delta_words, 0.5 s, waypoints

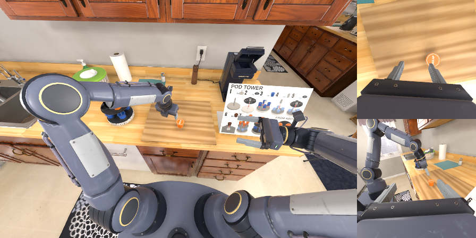R 243 384 266, -93 18 33, 35 7 93, 110. L -50 529 459, 10 95 28, 94 0 -35, 66. Base. Camera 1547, 0 77 63, 100 0 0

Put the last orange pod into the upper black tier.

R right 0 tipaway 0 L right 57 down 25 near 9 cw 7 B500500500
